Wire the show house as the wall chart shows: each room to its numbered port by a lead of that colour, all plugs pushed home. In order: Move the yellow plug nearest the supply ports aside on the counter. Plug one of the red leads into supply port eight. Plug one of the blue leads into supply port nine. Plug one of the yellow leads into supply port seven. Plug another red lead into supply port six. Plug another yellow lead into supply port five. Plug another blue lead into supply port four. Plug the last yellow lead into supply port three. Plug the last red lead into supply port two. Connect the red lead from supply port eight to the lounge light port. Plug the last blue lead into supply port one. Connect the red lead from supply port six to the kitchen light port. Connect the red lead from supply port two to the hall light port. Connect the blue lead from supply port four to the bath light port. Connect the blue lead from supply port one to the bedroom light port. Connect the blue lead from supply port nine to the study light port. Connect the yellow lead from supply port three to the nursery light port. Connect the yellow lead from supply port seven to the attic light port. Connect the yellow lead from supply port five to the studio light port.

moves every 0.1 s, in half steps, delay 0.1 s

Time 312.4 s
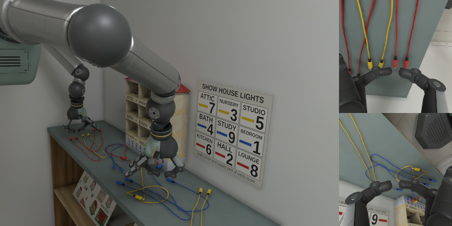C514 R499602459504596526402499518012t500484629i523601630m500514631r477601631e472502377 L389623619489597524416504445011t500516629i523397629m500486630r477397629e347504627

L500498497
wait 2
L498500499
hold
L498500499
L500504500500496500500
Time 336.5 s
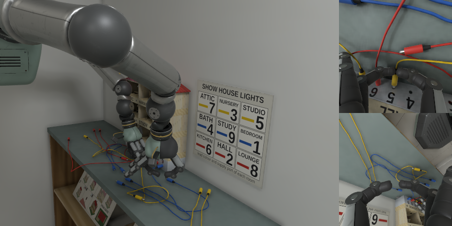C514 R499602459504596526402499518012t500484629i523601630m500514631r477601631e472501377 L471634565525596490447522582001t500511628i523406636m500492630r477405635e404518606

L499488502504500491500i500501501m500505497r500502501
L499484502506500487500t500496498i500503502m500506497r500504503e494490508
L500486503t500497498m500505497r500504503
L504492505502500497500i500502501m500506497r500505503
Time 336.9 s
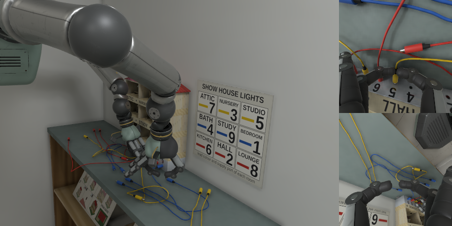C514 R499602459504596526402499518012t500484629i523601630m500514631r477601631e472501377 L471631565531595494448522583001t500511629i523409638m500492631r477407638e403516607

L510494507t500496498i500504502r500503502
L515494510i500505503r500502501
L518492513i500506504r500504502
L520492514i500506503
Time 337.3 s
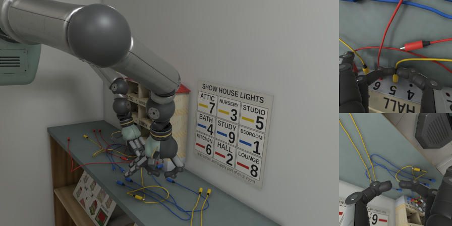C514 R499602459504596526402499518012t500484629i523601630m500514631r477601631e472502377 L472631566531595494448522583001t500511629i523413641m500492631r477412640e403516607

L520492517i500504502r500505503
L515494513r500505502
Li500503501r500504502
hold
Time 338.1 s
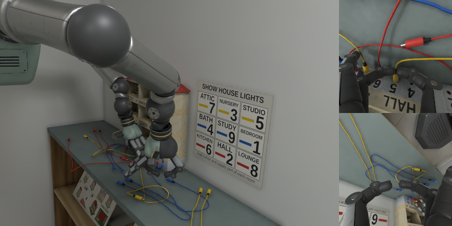C514 R499602459504596526402499518012t500484629i523601630m500514631r477601631e472502377 L472631566531595493448522583001t500511629i523422645m500492631r477422645e403516607

L509496509
L504496505
L499498502500500500500
L496500499i500499500r500499500
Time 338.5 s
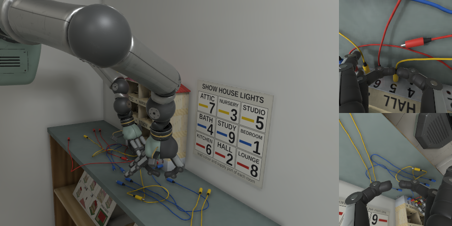C514 R499602459504596526402499518012t500484629i523601630m500514631r477601631e472502377 L472631566531595494448522583001t500511629i523422645m500492631r477422645e403516607

Lt500499498i500491496m500502498r500491495
L494498498t500503499i500486492m500496499r500486492
L491496496t500504500i500481487m500494500r500482489
L487492494t500504500i500483488m500493501r500484489
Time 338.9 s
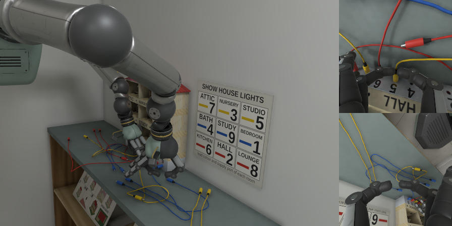C514 R499602459504596526402499518012t500484629i523601630m500514631r477601631e472501377 L472630566531595494448522583005t500513629i523409638m500490630r477409638e403516608

L485486494m500496501r500489492
L483480490r500494495
L479478485500504500500
L480474483500514500500
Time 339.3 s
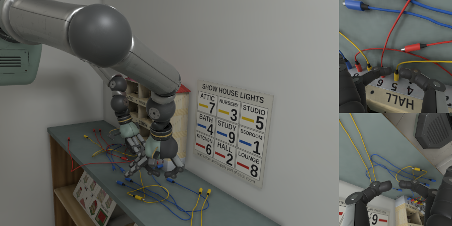C514 R499602459504596526402499518012t500484629i523601630m500514631r477601631e472501377 L468627563531595493449522583011t500515629i523397629m500486631r477398630e401514609

L481472482502528501500e509472501
L481472474506544502500
L482478467507560500500
L480484466507568500500
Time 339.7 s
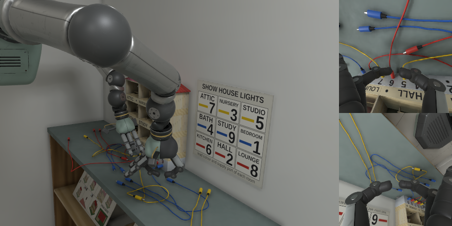C514 R499602459504596526402499518012t500484629i523601630m500514631r477601631e472501377 L465621557527595488478519596012t500516629i523397629m500486631r477398629e403508610

L481490464508572499500e525476486
L479496463510574497500e524486483
L479498463508574496500e518500486
L479500463506572495500
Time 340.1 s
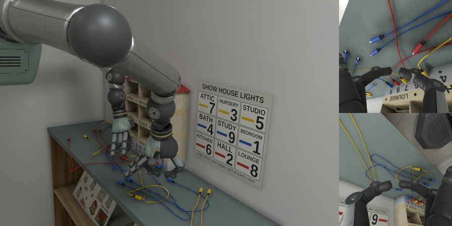C514 R499602459504596526402499518012t500484629i523601630m500514631r477601631e472501377 L461620549519596481533512594012t500516629i523397629m500486631r477398629e407505607

L481502464506574495500e520502482
L483506466506570495500e517510483
L483510468505560493500e517508483
L487510474502550494500
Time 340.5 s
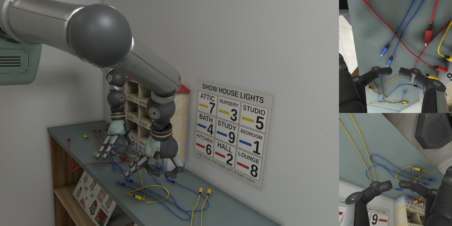C514 R499602459504596526402499518012t500484629i523601630m500514631r477601631e472501377 L457622541512597477576506565012t500516629i523397629m500486631r477398629e411506603

L492508484501534496500
L494504491500518497500e503508495
L494502498501508498500e497510500
Le501502498
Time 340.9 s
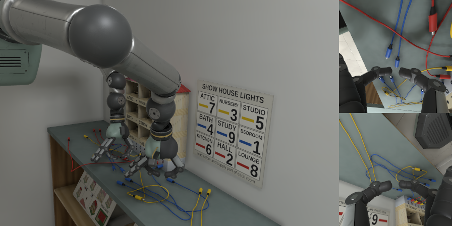C514 R499602459504596526402499518012t500484629i523601630m500514631r477601631e472502377 L456623539510597476586504550012t500516629i523397629m500486631r477398629e412507602

hold
L498498499
L501498498t500502500m500498500
L502502497500496500500
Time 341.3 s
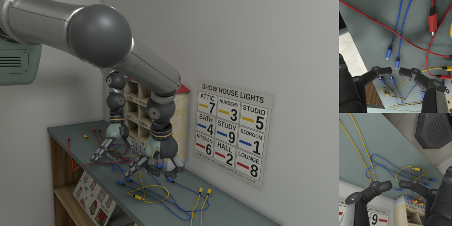C514 R499602459504596526402499518012t500484629i523601630m500514631r477601631e472502377 L456623539510597476586504550012t500516629i523397629m500486631r477398629e413507601

L506510492498490499500
L508518489498486499500
L506524487500488500500
L505528493500494500500
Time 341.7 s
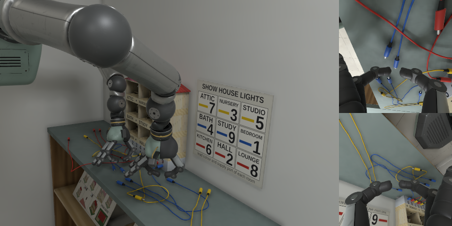C514 R499602459504596526402499518012t500484629i523601630m500514631r477601631e472502377 L458627536512596477582504557015t500517629i523397629m500484631r477398629e414511599

L500528497
L497522500
L495514504
L493506510
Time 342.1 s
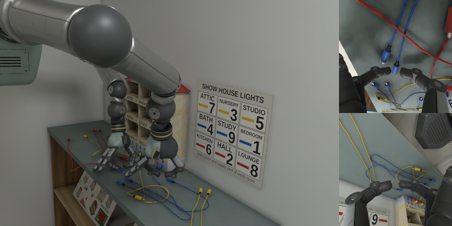C514 R499602459504596526402499518012t500484629i523601630m500514631r477601631e472502377 L459633536512596476581504558015t500517629i523397629m500484631r477398629e414515598

L491500513
L492502511
L494506508500498500500
L494510505
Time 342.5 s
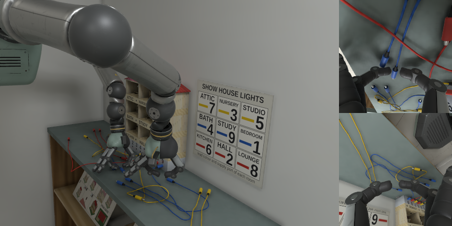C514 R499602459504596526402499518012t500484629i523601630m500514631r477601631e472502377 L458633538512596476581504558015t500517629i523397629m500485630r477398629e413515599

L495510504
L497506500
hold
L494502501m500499501
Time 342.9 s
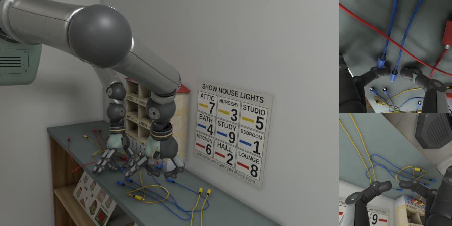C514 R499602459504596526402499518012t500484629i523601630m500514631r477601631e472502377 L458634538512596477581504559015t500517628i523397629m500485630r477398629e412516599

hold
Lt500501501
hold
L496500502
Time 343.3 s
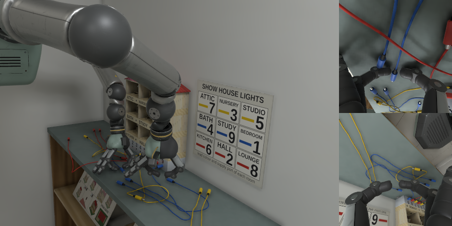C514 R499602459504596526402499518012t500484629i523601630m500514631r477601631e472502377 L457634538512596477581504559015t500517628i523397629m500484630r477398629e412516599

L497498500
Lm500499501
L496502499
Lt500498500m500502500
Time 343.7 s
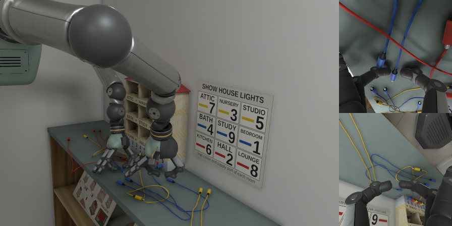C514 R499602459504596526402499518012t500484629i523601630m500514631r477601631e472502377 L457634538512596477581504559016t500518629i523397629m500484631r477398629e412516599

Lt500495500m500505500
Lm500505500
L496502502t500496500m500505500
Lt500497500m500505500
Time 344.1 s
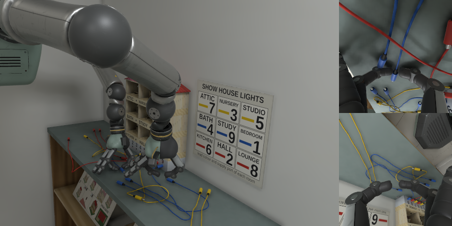C514 R499602459504596526402499518012t500484629i523601630m500514631r477601631e472502377 L457634538512596477581504559007t500514629i523397629m500489630r477398629e412516599

L496502502t500497500m500505500
Lt500497500m500505500
Lt500501500m500501499
Lt500499499i500501501m500503497r500501501
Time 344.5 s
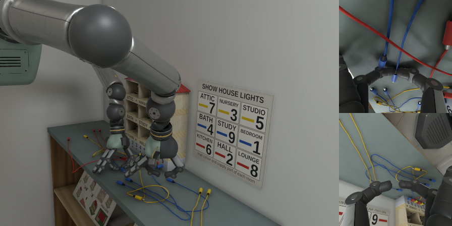C514 R499602459504596526402499518012t500484629i523601630m500514631r477601631e472502377 L457634539512596477581504559002t500512629i523397629m500492631r477398629e412516599

Li500505504m500505497r500505504
L497500500t500498499i500507506r500507506
L497496500i500507505r500506505
L497490500t500497499i500506505r500506505
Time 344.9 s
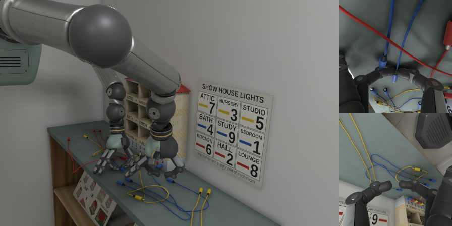C514 R499602459504596526402499518012t500484629i523601630m500514631r477601631e472502377 L457634538512596477581504559001t500512628i523401633m500493630r477403634e412516599

L499482502i500506505m500505498r500506504
L497478500t500498499i500507505m500504498r500504503
L498482499i500502502m500503499r500501500
L498488499t500498500i500499499r500501500
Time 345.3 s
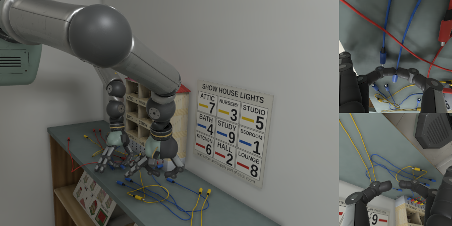C514 R499602459504596526402499518012t500484629i523601630m500514631r477601631e472502377 L457631538512596477581504559001t500512628i523409638m500493631r477408638e412513600

L499492502i500499499r500499499
Li500499499r500501501
Li500501500
Li500502501r500501501
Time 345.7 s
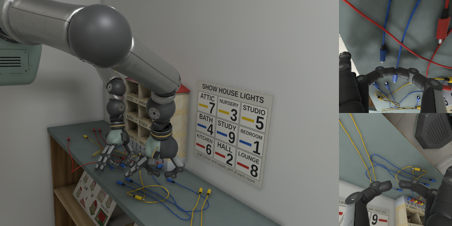C514 R499602459504596526402499518012t500484629i523601630m500514631r477601631e472502377 L457630539512596477581504559001t500512629i523408637m500493631r477409638e412513600

hold
Lr500499499
hold
L494500501
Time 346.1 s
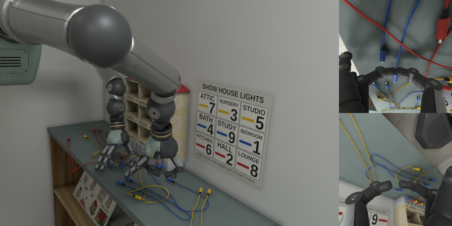C514 R499602459504596526402499518012t500484629i523601630m500514631r477601631e472502377 L457630539512596477581504559001t500512629i523409638m500493631r477409638e412513600

hold
L497498500
hold
hold
L496492502493500495500
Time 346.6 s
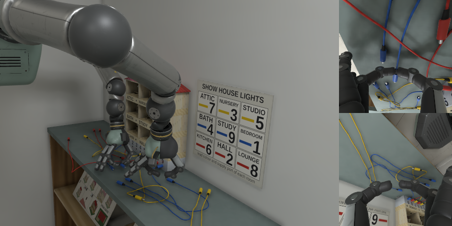C514 R499602459504596526402499518012t500484629i523601630m500514631r477601631e472502377 L457630539512596477581504559001t500512629i523409638m500493631r477408638e412513600

L497480505488498489500
L496466509477492484500
L497458515471482479500e419498563
L494464525476466483500e417504554
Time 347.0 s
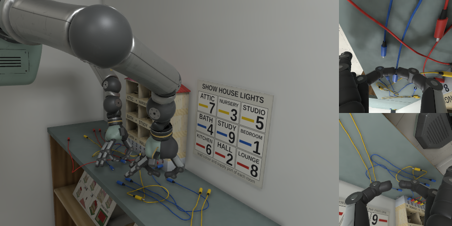C514 R499602459504596526402499518012t500484629i523601630m500514631r477601631e472502377 L457624540525590464577504564001t500512629i523409638m500493631r477408638e400512611

L497474532483450490500e428510540
L501486537488438499500
L500496544493430507500
L501498547494428508500
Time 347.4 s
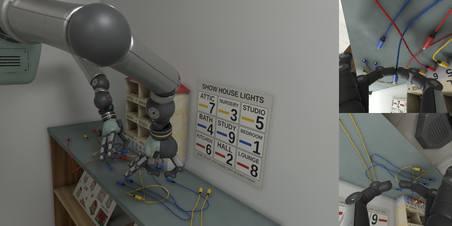C514 R499602459504596526402499518012t500484629i523601630m500514631r477601631e472501377 L457620549542586471541510590001t500512629i523409638m500493631r477408638e386515617

L499500546494428508500e479514505
L498500545493428507500e486512502
L502498546491428506500e490514500
L500502544491430506500e494516498
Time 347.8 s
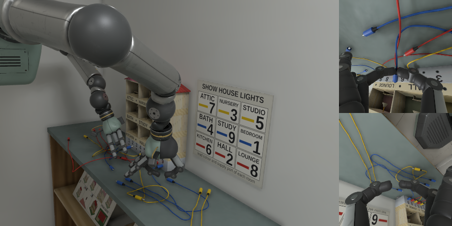C514 R499602459504596526402499518012t500484629i523601630m500514631r477601631e472501377 L458620559548587491488517598001t500512629i523409638m500493631r477408638e382518618

L503506541492434501500i500501501m500504498r500502501e497520493
L503518534494446501500
L505532528494462501500i500502501r500502501
L509538521493480507500t500497498
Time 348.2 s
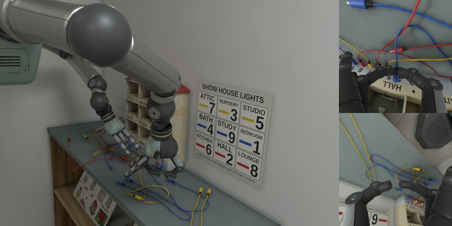C514 R499602459504596526402499518012t500484629i523601630m500514631r477601631e472501377 L459624567547588506450522584001t500512629i523410639m500493631r477410639e382523616

L514534518491494513500
L517522514485504521500
L515512513482508529500t500498499i500499499r500499500
L513502509484508526500i500498499
